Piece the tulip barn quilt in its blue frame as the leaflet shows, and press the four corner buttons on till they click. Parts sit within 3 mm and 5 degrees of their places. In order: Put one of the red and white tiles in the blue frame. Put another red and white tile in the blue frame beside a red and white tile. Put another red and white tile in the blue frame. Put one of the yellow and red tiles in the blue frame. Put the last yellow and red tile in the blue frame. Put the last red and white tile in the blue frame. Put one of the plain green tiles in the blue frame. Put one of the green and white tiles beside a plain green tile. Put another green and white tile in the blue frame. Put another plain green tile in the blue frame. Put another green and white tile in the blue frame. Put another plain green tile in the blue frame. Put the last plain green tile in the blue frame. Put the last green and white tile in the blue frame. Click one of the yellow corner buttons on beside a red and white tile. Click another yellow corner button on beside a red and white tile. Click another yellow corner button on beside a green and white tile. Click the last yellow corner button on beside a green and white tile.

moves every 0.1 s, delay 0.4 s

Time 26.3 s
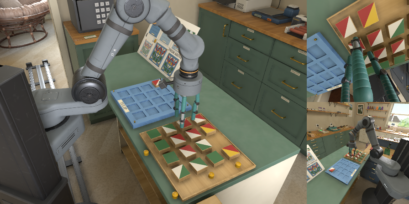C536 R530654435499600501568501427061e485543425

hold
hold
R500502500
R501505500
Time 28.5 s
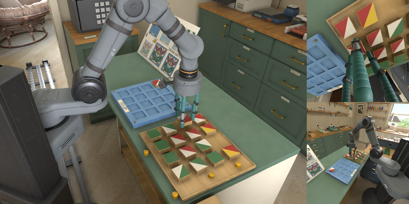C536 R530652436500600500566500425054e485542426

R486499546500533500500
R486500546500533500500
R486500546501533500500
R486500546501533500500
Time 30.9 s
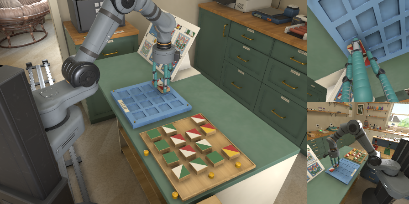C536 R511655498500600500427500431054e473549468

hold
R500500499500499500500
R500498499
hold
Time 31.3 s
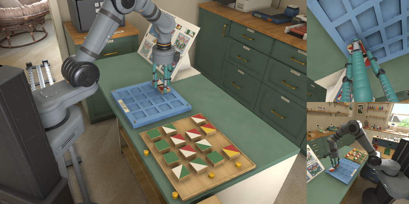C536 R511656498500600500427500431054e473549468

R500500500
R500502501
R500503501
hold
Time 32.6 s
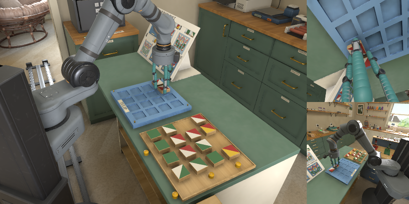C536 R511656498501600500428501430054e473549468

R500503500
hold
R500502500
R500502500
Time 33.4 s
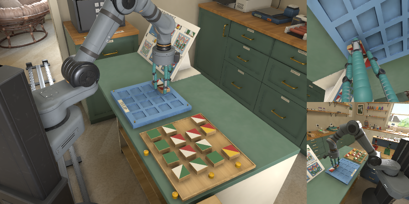C536 R511657498500600500429500430054e474550469

R502482493
R504490485
R509495472500500500500
R513496460
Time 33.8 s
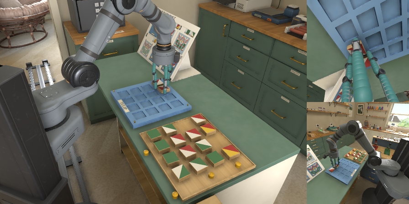C536 R511655498500600500429500430054e473549468

R515497451
R516498447
R516499446
R516500447
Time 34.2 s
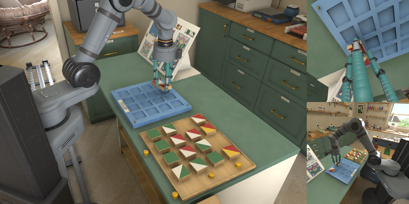C536 R513650494500600500429500430054e472546463

R516501447
R517502447
R516503449
R513505455
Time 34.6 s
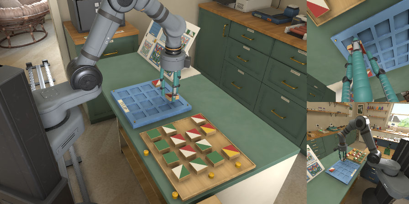C536 R520649469500600500429500430054e475543449

R509507468
R506510481
R503513491
R501515498
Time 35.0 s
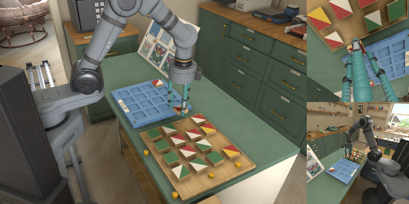C536 R527650446500600500429500430054e480542436

R500513500
R500508501
R500504501
hold
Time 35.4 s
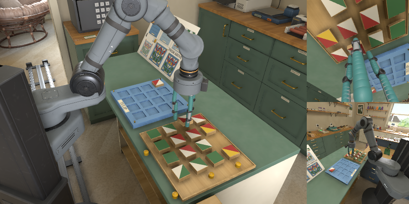C536 R530654436500600500429500430054e485544431

hold
hold
R500500499
R500501499500500500510
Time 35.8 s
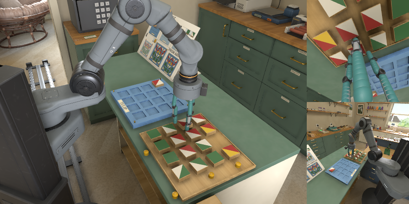C536 R530658436500600500429500430054e487545432

R500501500500500500507
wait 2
R500498500
R500489500
R500481500500501500500
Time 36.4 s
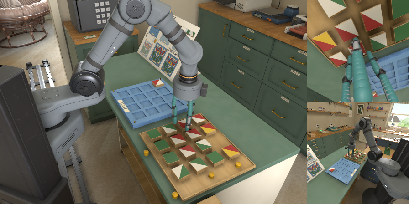C536 R530659436500600500429500430059e487545432

R499486500500502500500
R499496501500503500496
R500501501500504500500
R500501501500504500500
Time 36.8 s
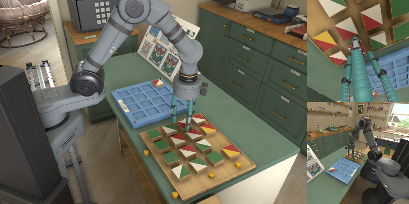C536 R530657436500600500429500430062e486545432

R499501500
R500502500
R500502500
hold
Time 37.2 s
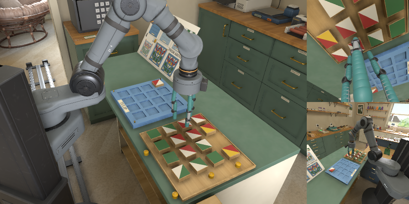C536 R530653436500600500426500433058e484543432

hold
R500502499500501500500
R501504499500503500500
R501505499
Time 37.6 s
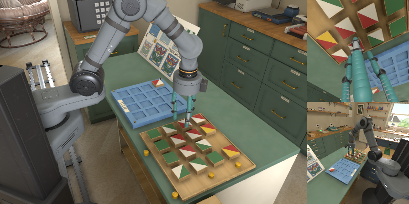C536 R530654436500600500425500434058e484544432

R500505499
R499508500
R500511500
R500509500
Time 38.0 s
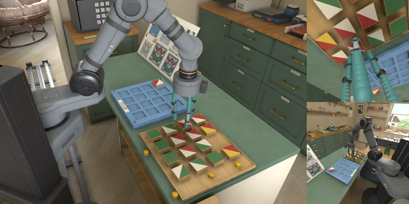C536 R530655436500600500423500436058e484544432

R500504500
hold
hold
R500500500500500500487
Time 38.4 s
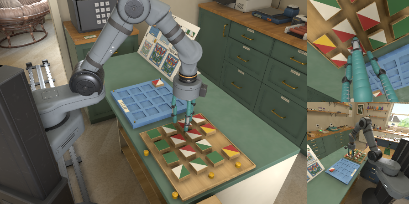C536 R530659436500600500423500436058e486545432

hold
hold
hold
hold
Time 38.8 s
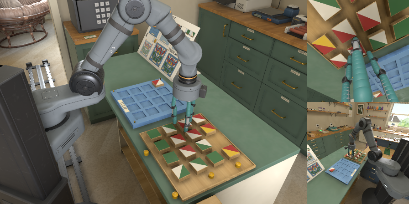C536 R530659436500600500423500436058e487546432

hold
R500494500
R500483500e493493495
R499478504
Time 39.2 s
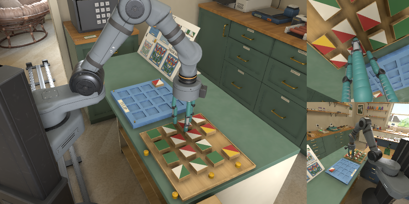C536 R530659436500600500423500436054e487546432

R497482510
R494488522
R490492535500499501500
R487494545
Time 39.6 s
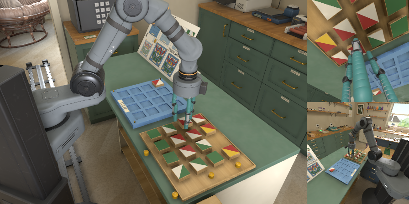C536 R530654436501600500423500436054e485544431

R485496551500499500500
R483498554
R483500555501499500500
R484500554501498500500
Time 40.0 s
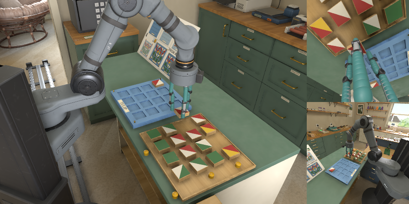C536 R526649448500600500423500436054e480542436

R484501553
R484502551
R485503548500499500500
R488504539
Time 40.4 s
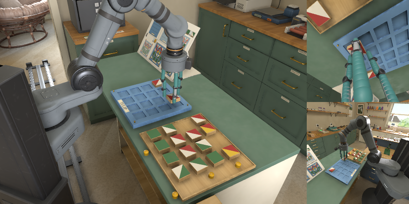C536 R519649471500600500424500435054e476542449

R492506526
R496505513
R499503505
R500502501501499500500
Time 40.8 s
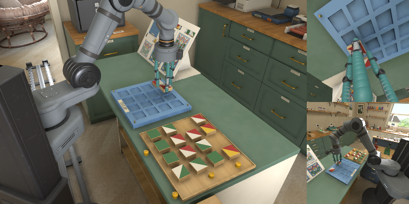C536 R513650493500600499425499434054e472546462

R500502500
hold
hold
hold
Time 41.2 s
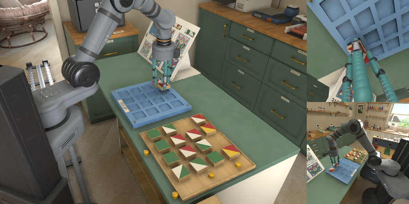C536 R511652498500600500425500433054e472548467

R500506499500501500500
R500511499500502500500
R501510500
R500506500
R500504499
